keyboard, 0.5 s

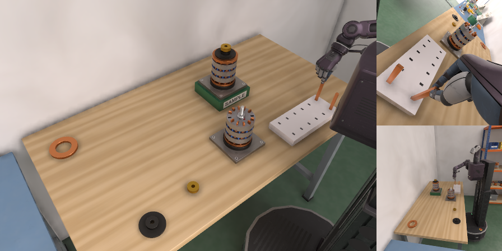R 532 759 978, 0 100 0, -80 0 -60, 0, tips 12 31 104, 14 44 106, 6 37 54, -8 34 48, -18 35 43. Base. Camera 891, 0 72 69, 100 0 0

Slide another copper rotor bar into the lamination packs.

> r110 middle 0 1 -1 ring -1 1 -1
